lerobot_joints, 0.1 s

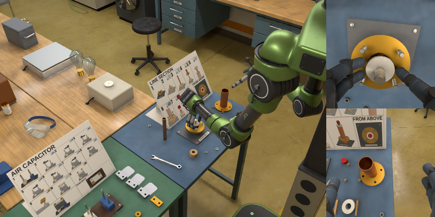R joints 36 -10 117 56 -102 49, 470 -320 1088, 64 6 -77, 9 -100 0, 126, tips 0 -75 146, 12 74 147, -12 74 147. L joints -18 14 75 38 -78 104, 530 9 951, 1 2 -100, 0 -100 -2, 47, tips 0 32 145, 12 -32 147, -12 -32 147. Torso joints 830. Base. Camera -233 1056 2200, 52 -54 -66, -74 -67 -4
{"right_j1.pos": 35.8, "right_j2.pos": -10.2, "right_j3.pos": 117.1, "right_j4.pos": 56.0, "right_j5.pos": -102.4, "right_j6.pos": 49.5, "right_grip.pos": 100, "right_thumb_x.pos": 0.0, "right_thumb_y.pos": -75.0, "right_thumb_z.pos": 145.5, "right_index_x.pos": 11.5, "right_index_y.pos": 73.7, "right_index_z.pos": 146.7, "right_middle_x.pos": -11.5, "right_middle_y.pos": 73.7, "right_middle_z.pos": 146.7, "left_j1.pos": -17.9, "left_j2.pos": 14.1, "left_j3.pos": 75.3, "left_j4.pos": 37.8, "left_j5.pos": -77.9, "left_j6.pos": 103.5, "left_grip.pos": 37, "left_thumb_x.pos": 0.0, "left_thumb_y.pos": 32.2, "left_thumb_z.pos": 145.0, "left_index_x.pos": 11.5, "left_index_y.pos": -31.9, "left_index_z.pos": 146.6, "left_middle_x.pos": -11.5, "left_middle_y.pos": -31.5, "left_middle_z.pos": 146.5, "t1.pos": 830.2, "forward.pos": 0.0, "left.pos": 0.0, "turn_left.pos": 0.0}

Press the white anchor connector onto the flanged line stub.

{"right_j1.pos": 35.8, "right_j2.pos": -10.2, "right_j3.pos": 117.1, "right_j4.pos": 56.0, "right_j5.pos": -102.4, "right_j6.pos": 49.5, "right_grip.pos": 100, "right_thumb_x.pos": 0.0, "right_thumb_y.pos": -74.8, "right_thumb_z.pos": 145.6, "right_index_x.pos": 11.5, "right_index_y.pos": 73.6, "right_index_z.pos": 146.8, "right_middle_x.pos": -11.5, "right_middle_y.pos": 73.6, "right_middle_z.pos": 146.8, "left_j1.pos": -17.9, "left_j2.pos": 13.9, "left_j3.pos": 77.1, "left_j4.pos": 37.6, "left_j5.pos": -79.3, "left_j6.pos": 104.5, "left_grip.pos": 35, "left_thumb_x.pos": 0.0, "left_thumb_y.pos": 28.8, "left_thumb_z.pos": 145.0, "left_index_x.pos": 11.5, "left_index_y.pos": -28.1, "left_index_z.pos": 146.6, "left_middle_x.pos": -11.5, "left_middle_y.pos": -28.0, "left_middle_z.pos": 146.5, "t1.pos": 830.2, "forward.pos": 0.0, "left.pos": 0.0, "turn_left.pos": 0.0}
